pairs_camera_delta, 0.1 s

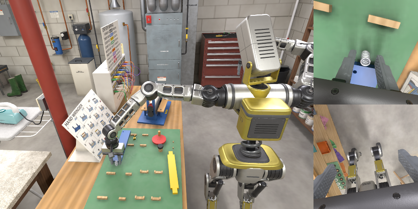R 588 -202 1238, 4 86 50, 100 1 -9, 110. L -224 316 1061, 4 86 50, -100 -1 9, 34. Base. Camera 833, -4 -86 -50

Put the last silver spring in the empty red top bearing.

R: position x=+0 y=+0 z=+0 | L: position x=+0 y=-1 z=+0 grip=-27 | base forward=+0 left=+0 turn_left=+0.0
